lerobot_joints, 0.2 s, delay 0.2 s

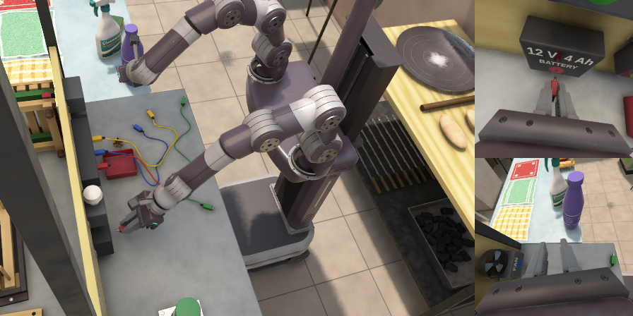R joints -12 21 34 76 128 -64 124, 514 -256 203, 12 -70 -70, -99 -15 -2, 27. L joints 2 14 78 45 45 2 133, 613 205 63, 66 0 -75, 0 -100 0, 13. Torso joints 673. Base. Camera 669 806 1324, -29 -49 -82, -94 31 14
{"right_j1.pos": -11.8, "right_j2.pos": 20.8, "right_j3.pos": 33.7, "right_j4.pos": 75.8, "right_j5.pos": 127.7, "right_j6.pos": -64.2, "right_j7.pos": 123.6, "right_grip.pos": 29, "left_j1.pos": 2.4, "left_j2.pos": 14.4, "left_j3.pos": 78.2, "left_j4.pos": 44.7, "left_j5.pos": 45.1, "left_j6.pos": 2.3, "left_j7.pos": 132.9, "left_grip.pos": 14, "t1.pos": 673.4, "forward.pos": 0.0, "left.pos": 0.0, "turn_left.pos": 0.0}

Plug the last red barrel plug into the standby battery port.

{"right_j1.pos": -11.8, "right_j2.pos": 20.8, "right_j3.pos": 33.7, "right_j4.pos": 75.8, "right_j5.pos": 127.7, "right_j6.pos": -64.2, "right_j7.pos": 123.6, "right_grip.pos": 29, "left_j1.pos": 2.2, "left_j2.pos": 19.8, "left_j3.pos": 71.2, "left_j4.pos": 46.4, "left_j5.pos": 44.7, "left_j6.pos": 2.2, "left_j7.pos": 133.4, "left_grip.pos": 0, "t1.pos": 673.4, "forward.pos": 0.0, "left.pos": -0.1, "turn_left.pos": 0.0}
